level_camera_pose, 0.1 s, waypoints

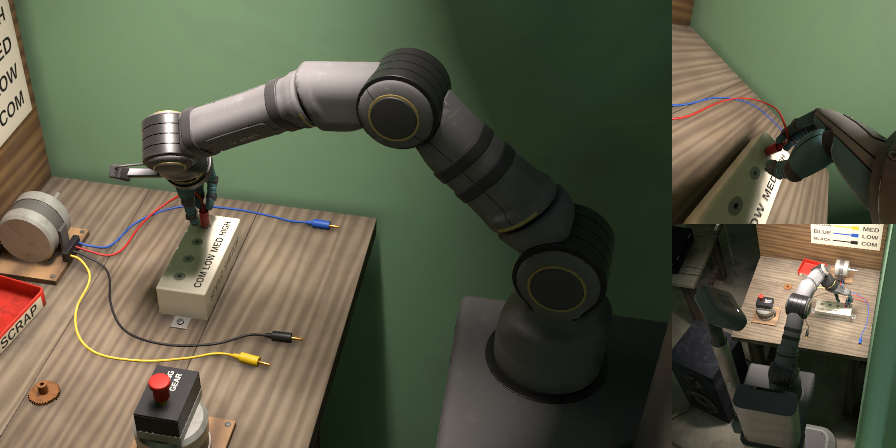R -198 870 1133, -1 100 1, 21 -1 98, 25, tips 13 20 104, 18 58 105, 3 58 105. Base. Camera 960, 0 62 78, 100 0 0
R451717533499600501521499598025t500500500i500500500m500500500 B500500500

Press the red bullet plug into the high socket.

R451721533499600500521500598026t501500500i500501500m500501501
